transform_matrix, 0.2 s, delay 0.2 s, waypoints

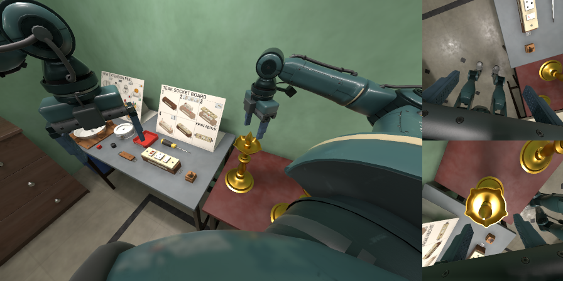R 353 -386 360, 0 0 -100, -97 24 0, 70. L 417 14 442, 0 0 -100, 0 -100 0, 110. Base. Camera 99 -45 674, 61 -40 -68, -54 -84 0
right matrix: -0.243 -0.970 0.004 0.353 -0.970 0.243 0.000 -0.386 -0.001 -0.003 -1.000 0.360; gripper: 0.070
left matrix: 1.000 0.000 -0.001 0.417 0.000 -1.000 0.000 0.014 -0.001 0.000 -1.000 0.442; gripper: 0.110
base: 0.000 0.000 0.000

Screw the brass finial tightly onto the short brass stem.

right matrix: -0.043 -0.999 0.001 0.276 -0.999 0.043 0.003 -0.348 -0.003 -0.001 -1.000 0.390
left matrix: 1.000 0.000 0.000 0.416 0.000 -1.000 0.000 0.014 0.000 0.000 -1.000 0.442
